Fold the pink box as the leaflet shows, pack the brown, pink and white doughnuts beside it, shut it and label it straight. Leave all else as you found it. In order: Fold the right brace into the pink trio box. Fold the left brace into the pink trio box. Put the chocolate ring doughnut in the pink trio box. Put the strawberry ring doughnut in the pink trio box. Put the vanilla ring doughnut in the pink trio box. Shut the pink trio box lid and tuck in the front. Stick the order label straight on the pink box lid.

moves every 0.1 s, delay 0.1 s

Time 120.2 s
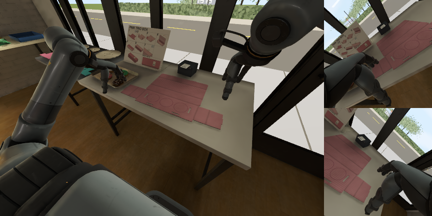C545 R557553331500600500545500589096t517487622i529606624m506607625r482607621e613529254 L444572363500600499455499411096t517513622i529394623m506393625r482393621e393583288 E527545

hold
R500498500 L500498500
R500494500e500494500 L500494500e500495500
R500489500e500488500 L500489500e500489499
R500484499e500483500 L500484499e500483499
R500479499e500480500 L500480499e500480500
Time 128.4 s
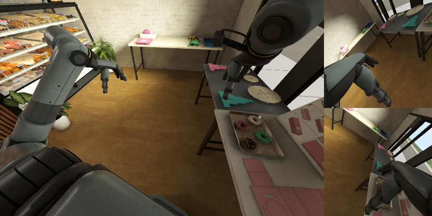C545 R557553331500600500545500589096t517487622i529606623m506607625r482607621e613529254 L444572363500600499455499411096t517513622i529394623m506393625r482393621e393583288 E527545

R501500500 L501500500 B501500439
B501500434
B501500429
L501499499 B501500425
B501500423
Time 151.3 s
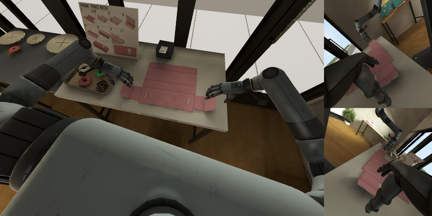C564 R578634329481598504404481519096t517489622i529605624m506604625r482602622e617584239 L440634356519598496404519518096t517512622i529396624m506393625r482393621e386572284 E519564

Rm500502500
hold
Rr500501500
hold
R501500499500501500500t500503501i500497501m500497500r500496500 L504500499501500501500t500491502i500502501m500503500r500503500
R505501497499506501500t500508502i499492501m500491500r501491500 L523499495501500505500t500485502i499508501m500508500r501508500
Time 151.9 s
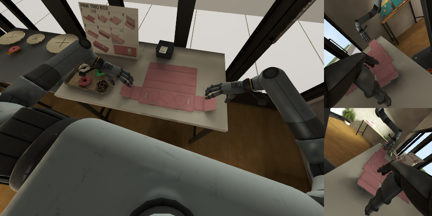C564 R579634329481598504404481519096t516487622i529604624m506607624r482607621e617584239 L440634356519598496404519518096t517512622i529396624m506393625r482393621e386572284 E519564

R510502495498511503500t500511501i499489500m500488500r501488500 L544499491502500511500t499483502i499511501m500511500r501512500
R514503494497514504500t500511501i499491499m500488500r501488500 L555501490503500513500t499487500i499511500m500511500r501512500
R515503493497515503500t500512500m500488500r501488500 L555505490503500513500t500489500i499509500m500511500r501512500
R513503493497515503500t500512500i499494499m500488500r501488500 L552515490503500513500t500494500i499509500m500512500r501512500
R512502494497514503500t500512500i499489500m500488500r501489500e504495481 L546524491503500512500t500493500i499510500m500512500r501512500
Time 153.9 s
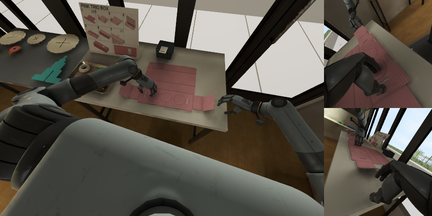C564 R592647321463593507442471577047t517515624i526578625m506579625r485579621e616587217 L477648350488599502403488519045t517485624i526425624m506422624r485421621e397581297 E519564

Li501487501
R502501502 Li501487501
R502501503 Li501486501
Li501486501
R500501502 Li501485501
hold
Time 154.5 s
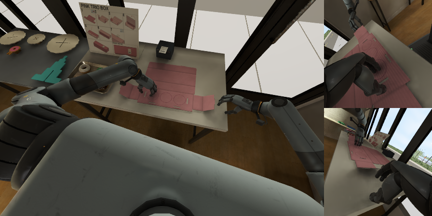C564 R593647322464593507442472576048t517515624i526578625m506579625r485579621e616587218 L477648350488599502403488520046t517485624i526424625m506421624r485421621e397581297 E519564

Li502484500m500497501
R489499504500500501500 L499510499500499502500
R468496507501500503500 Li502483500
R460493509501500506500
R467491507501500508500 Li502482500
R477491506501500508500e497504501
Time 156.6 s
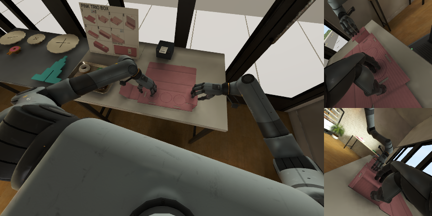C564 R551638335455589509413454517034t517521624i526570624m506572624r485571621e605597244 L476648350488599503403488519049t517485624i527419625m506420625r485421621e397581297 E519564

R490509503495501479500t500503499m500499500r500496500 Li502484499
R492508503496501478500t500504499i500498500 Lm500501500
R494507503496500478500t500505499i500496499m500498500r500497500
R495506503495500477500r500497500 Li501485500
R497504502496500482500 Li501486500
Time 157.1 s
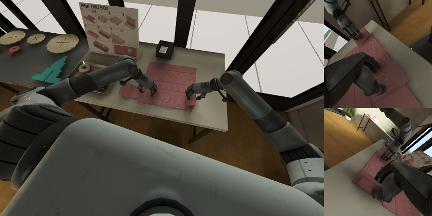C564 R548642336493600502402493519027t517525623i525567624m506570624r486566621e608591251 L476648350488599503403488519049t517485624i527419624m506421625r485421621e397581297 E519564

R499503502499500491500t501504499i500498500m500499500r500498500
R501502502500500498500t501505499i500498500m500499500 Li501487500
Ri500498500m500499500
Rt500506499i500497500m500498500r500498499 Li501488501
Rt500505500
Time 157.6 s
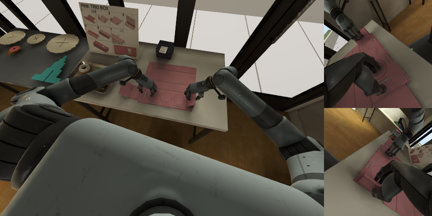C564 R548642336505600500402505519024t517527623i525566624m506568624r486564621e608588256 L476648350488599502403488519048t517485624i527419625m506421625r485421621e397581297 E519564

Rt500503500i500498500m500499500r500499500
Rt500501500i500499500r500501500 Li501488500
R500504502499500498500t501500500i500501500m500501500
R502508503498500493500t500499500
R502509503498500492500t501508498i500497499m500499499 Li501489500
R502506502t501515496i499493498m500496499r500499500
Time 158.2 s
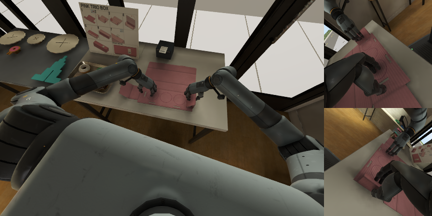C564 R548643336510600499402510519025t517526623i525566624m506568624r486564621e607588257 L477648350488599502403488519048t517485624i527420625m506421625r485421621e397581297 E519564

Rt501516496i499492498
R501503501t501514496i499492498m500496499
R500504502t501515496i499491498m500495499r500498500
R499506502t501516496i499490498m500494499 Li501490500
R498507502t502517495 Li501490499
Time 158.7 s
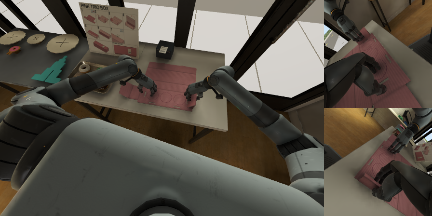C564 R549644336513599498403513519020t517528623i525564624m506566624r486563621e607588258 L477648350488599502403488519048t517485624i527420625m506421625r485421621e397581297 E519564

R499507502499500499500t502519494i499491497r500498499
Rt502521493i499491497r500498499
Lm500499500
Rt502523492i499490497m500495498r500499500
R500506502t503524492 L491500502500500500500i501491501m500499500
R500504502t503525492i499489497 L478484506499501496500
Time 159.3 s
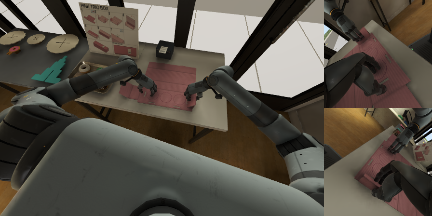C564 R548644337513599498403513519020t517527623i525563624m506565624r486561620e606588259 L477648350488599503403488519048t517485624i527420624m506421625r485421621e397581297 E519564

R504504502t503526491i499489496m500494498r500498500 L470474508498498493500i500498500
R510504501500499499500 L470476506498494492500i499507500
R516504501t503527490i499487495r500497499 L473485503499491493500i499509500
R519504501499499499500t503527490i499486495m500492497r500496499 L475491502499490494500
R516505501499499499500t503528489i499484494 L475493501498490495500
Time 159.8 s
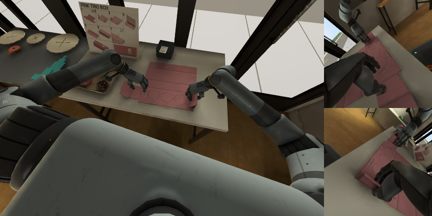C564 R551644336513599499403513518020t517529623i525564624m506566624r486562621e608587257 L464639352500600500401500511050t517485624i527418625m506421625r485421621e389573289 E519564

R510507500 L476494501498489495500
Rt504530488i499483494 L475495502498489494500
L473496502498489494500e492492481
L472498502497488494500e493495480
R503507500 L469500502497487493500e494498479
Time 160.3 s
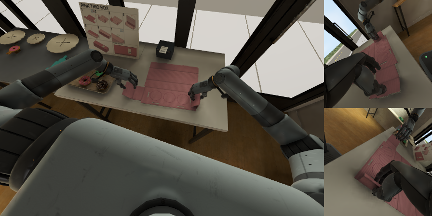C564 R555644337512599499402512517019t517529623i525563624m506566624r486562621e609587257 L450635352511599498401511491048t517485624i526421625m506421625r485421621e383568278 E519564

L466503502496486492500
L465505502495485492500
L469511502495485492500
L479517501495487493500
L489522500495489495500
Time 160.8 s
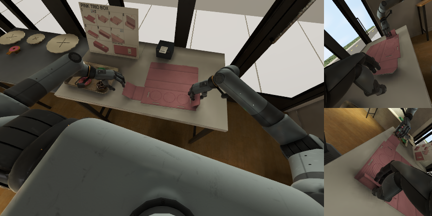C564 R554644337512599499402512517019t517529623i525563624m506566624r486562621e608587257 L433637353526596496410523464048t517485624i526421625m506421625r485421621e381570267 E519564

L494526499495490495500
L497522499497492496500
L500511500
hold
hold
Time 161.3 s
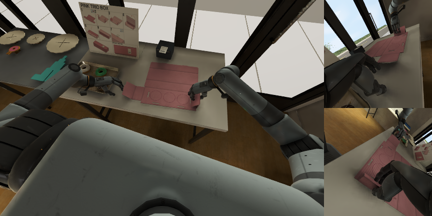C564 R554644337512599499402513517019t517529623i525563624m506566624r486562621e608587257 L429647352535593494419527449048t517485624i526421625m506421625r485421621e383577264 E519564

hold
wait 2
L501500502
hold
hold
L501501501
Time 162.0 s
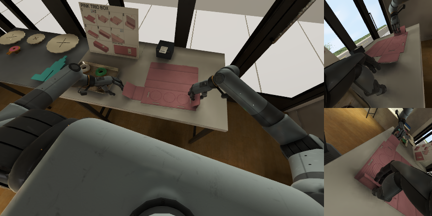C564 R554644337512599499402512517019t517529623i525563624m506566624r486562621e608587257 L429647353535594494419527449048t517485624i526421625m506421625r485421621e383577265 E519564

hold
L509499500499500498500
L524495497499500495500e500500499
Rt504531487m500492497 L532492494498500493500
L531494493498500492500
L523492497499500492500i500498500
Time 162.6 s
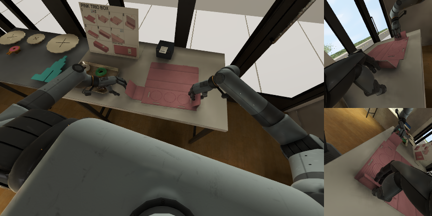C564 R555644337513599499402513517019t517529623i525563624m506565624r486562621e608587257 L439644351542590493421533448047t517485624i526422625m506421625r485421621e383577264 E519564

L517492498499500494500
L514492499499501495500
R501507499499500499500 L513492500500503495500
L515491501503508495500
L516492503508514495500i500497500
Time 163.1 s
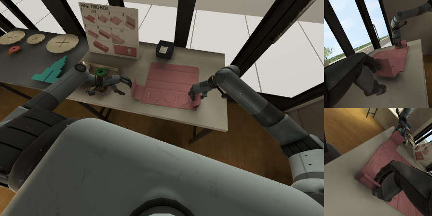C564 R555644337513599499402513517019t517529623i525563624m506565624r486562621e608587257 L447640350552585491424541450047t517485624i526423625m506421625r485421621e385581263 E519564

L519493504512519496500
L521495504514522496500
L523497504514523496500e513511528
L524498504513521497500i500497500
L525501503511518500500t500495500i500504500m500506500r500505500
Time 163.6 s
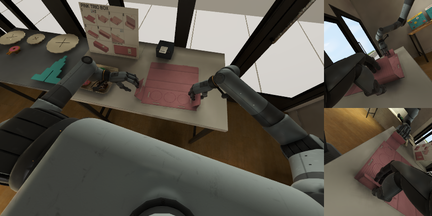C564 R555644337513599499402513517019t517529623i525563624m506565624r486562621e608587257 L458636351555583491417555492048t517485624i526421625m506421625r485421621e391588274 E519564

L526504502509514502500i499510500m500510500
L524506500507509506500t500495500m500505500r500505500
L520508499504504510500t500496500i500505500m500505500r500505500
L516509498503501515500t500496500i500502500r500505500
L513510499503500518500t500499500i500501500m500499500r500504500
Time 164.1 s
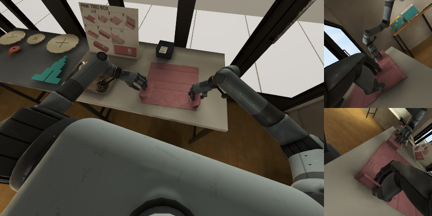C564 R555644337513599499402513517019t517529623i525563624m506565624r486562621e608587257 L470638351545589492413546515033t517479624i526430625m506429624r485428621e395590283 E519564

L511509499503499521500t500495499i500504499m500501500r500505500
L509508500504499523500
L507506500504500523500t500494499i500504500m500503500r500505500
L505505500504500523500i500503500
L503504500503499518500m500502500r500503500
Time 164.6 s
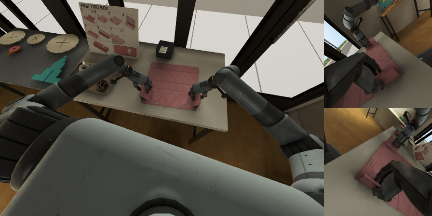C564 R555644337513599499402513517019t517529623i525563624m506565624r486562621e608587257 L473642351507600499402507517026t517475623i525433624m506431624r486435621e393582289 E519564

L502502501t500496499i500503500m500502500r500502500
L501501501500500502500t501494499i500503500m500502500r500502500
L500501501i500503500m500502500r500502499
Lt500496500
Lt500498500i500501500r500501500
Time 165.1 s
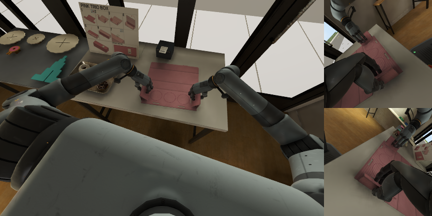C564 R555644337513599499402513517019t517529623i525563624m506565624r486562621e608587257 L473642351495600501402495516022t517473623i525436624m506434624r486438621e394580293 E519564

Lt500499500r500499500
L501503501501500503500t500499500i500499500m500499500
L501507502501500507500t500499500r500501500
L501508503501500508500t501491498i500504499m500501500r500501500
L500506502t502484496i499508498m500504499
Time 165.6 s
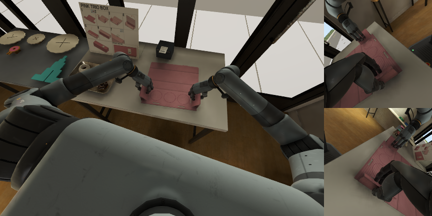C564 R555644337513599499402513517019t517529623i525563624m506565624r486562621e608587257 L473644351488599502402488516024t517475624i525435624m506433624r486438621e395580294 E519564

Lt502483495i499508498r500502499
L499503501t502482495i499509498m500505499
L500504501t502482495
L502506501t502481494i499510497m500506498
L502507501t502479494i499510497
hold
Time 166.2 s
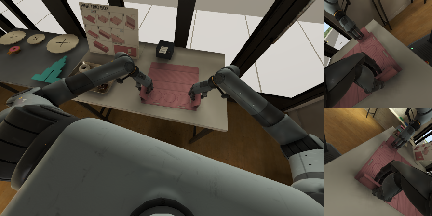C564 R555645337513599499402513517019t516529623i525563624m506565624r486562621e608587257 L474645351487599502402487516021t517473623i525437624m506435624r486439620e396581295 E519564

Lt502476493i499510497
Lt503475492m500505498
Lt503474491i499511496m500506498
R501506500t502517495i499492497m500496499r500498499 L500506501t501487497i500506498m500503499
R503505499t500501500i500499500m500499500r500499500 L499504501t500501500i500500501m500500501
R504503499t500499500i500501500m500501500r500501500 L498502501i500499500m500499500r500499500
R505501499t500498500i500502500m500502500r500502500 L497501502t500502500i500498500m500498500r500498500
R505498499t500498500i500502500m500502500r500502500 L496497502t500502500i500498500m500497500r500497500
R505493499t500497500i500501500m500502500r500502500 L496492501t500503500i500498500m500497500r500497500
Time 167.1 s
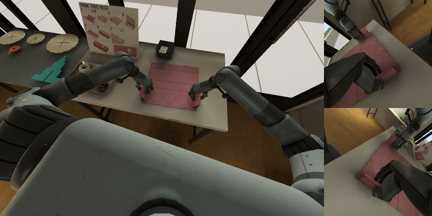C564 R555644336513599498402513517023t516527623i525566624m506567624r486564621e609586256 L473644351487599502402487517024t517475623i525436624m506434624r486438620e395580295 E519564

R505481499t500491500i501507500m500509500r499506499 L496481500t500508500i501490500m500491500r499490500
R505467497501500500500i501510500r499511500 L495467500500498500500t500512500i502482499m500487500r499488501
R510466493504499504500i501507500m500505500 L489465502501492500500t500516500i502481500m500483500r499484501
R520478487509498508500 L480477504501482499500t500517500i502483500m500483500r498481501
R528491482513497511500 L473488505501474498500t500518500i501485500m500482500r498480500
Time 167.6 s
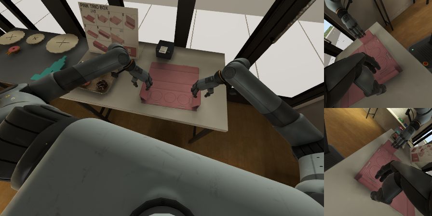C564 R559633335512599501402511517041t516519623i526576625m506577624r485574621e613582253 L470632351486599502402486511053t517488624i527418624m506419624r485424621e391574293 E519564

R532497480514497513500 L470494506502472498500t500514500i501490500m500486500r499484499
R532499480514497513500 L469497507502472499500i501492500r499489499
R531500481514497512500 L468500508502472499500
R531500481514498512500 L468502508502472499500r500498500
R532500481514498512500 L468504507502472499500
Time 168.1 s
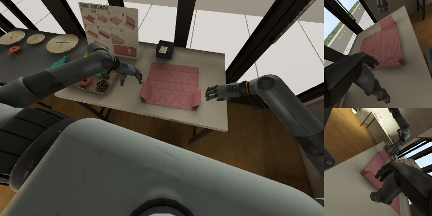C564 R573630326489596526402486511042t516518623i526576625m506576624r485576621e620581228 L454629355489599499408489461091t516507624i528400625m506400625r483400621e382566279 E519564

R525500485511498510500 L468504507502472499500
R512501493 L468504507502472499500
L468505507502472499500
L467506508502471499500
R499500500 L467505508502472499500
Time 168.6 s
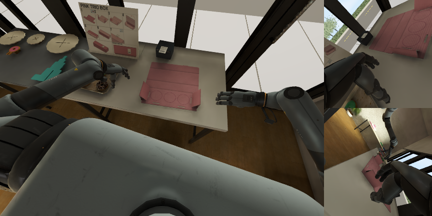C564 R583629320475588540405471505042t516518623i526576625m506576624r485576621e618583217 L437631359493600497440493420091t516507624i528400625m506400624r483400621e380569266 E519564

L468504507502472499500
L469504506502471499500
L469504507502472499500
L468505507502472499500
L468505507502472499500
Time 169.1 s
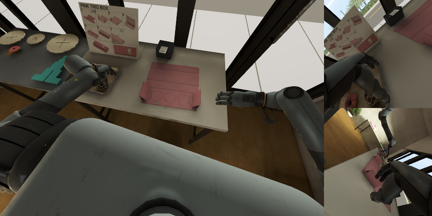C564 R583629320475589539404471505042t516518623i526576625m506576624r485576621e618582217 L419633363497600497489497401091t516507624i528400625m506400624r483400621e384579257 E519564

L469504507502472499500e509516499
L468504507502472499500
L475504505502478499500
L489502502
L498500501500498500500
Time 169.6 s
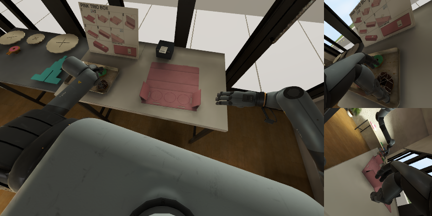C564 R583629320475589539404471505042t516518623i526576625m506576624r485576621e619582217 L403635366500600500538500407091t516507624i528400625m506400624r483400621e389588256 E519564

hold
hold
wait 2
R499500499 L500500499
hold
L500500499
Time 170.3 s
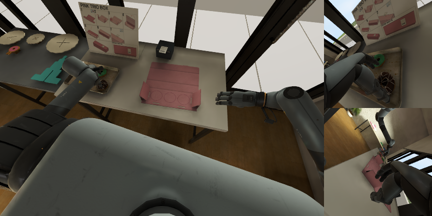C564 R582629320475589539404471505042t516518623i526576625m506576624r485576621e619582216 L403635367500600500540500408091t516507624i528400625m506400624r483400621e389588256 E519564

hold
hold
L498512500
L496523500
L496524500
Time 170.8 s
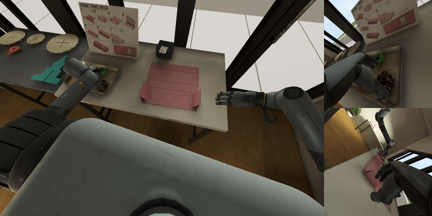C564 R582629320475589539404471505042t516518623i526576625m506576624r485576621e618582216 L402639366500600500540500408091t516507624i528400625m506400624r483400621e389589256 E519564

L498520500
L499518500
L500516500
L500510500
hold
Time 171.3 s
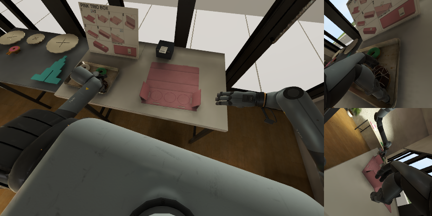C564 R582629320475589539404471505042t516518623i526576625m506576624r485576621e619582216 L401649366500600500540500408091t516507624i528400625m506400624r483400621e392592255 E519564

hold
Lt500497500i500503500m500503500r500503500
Lt500492500i499509500m500509500r501509500
Lt500489500i499512500m500512500r501513500
Lt500490500i499511500m500512500r501512500
Lt500491500i500505500m500505500r500505500
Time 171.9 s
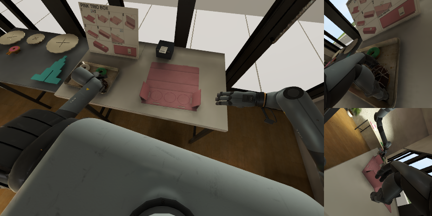C564 R582629320475589539404471505042t516518623i526576625m506576624r485576621e619582216 L401649366500600500539500408075t517499624i528409625m506408624r483409621e392593255 E519564

Lt500496500i500504500m500504500r500503500
Lt500497500
Lt500499500i500501500m500501500r500505500
Lt500497500i500502500m500501500r500505500
Lm500501500
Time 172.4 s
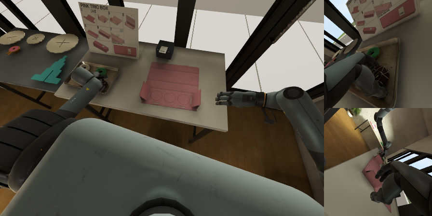C564 R582629320475589539404471505042t516518623i526576625m506576624r485576621e619582216 L401649366500600500539500408061t517493624i527415625m506415625r484416621e392593255 E519564

L500499500r500502500
Lt500497500i500502500m500502500r500502500
Li500502500m500502500r500502500
Lt500497500i500502500m500502500r500502500
Li500502500m500502500r500502500
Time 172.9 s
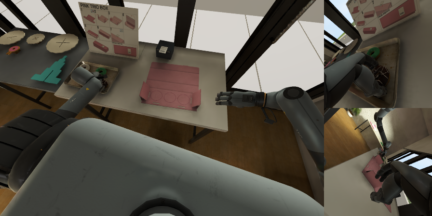C564 R582629320475589539404471505042t516518623i526576625m506576624r485576621e619582216 L401649366500600500539500408057t517490624i527417625m506416625r485421621e392593255 E519564

Lm500502500r500502500
Lt500499500r500502500
L500498500
L500487500i500501500m500501500
L500474500r500501500e492489501
L500468500m500501500e490487501
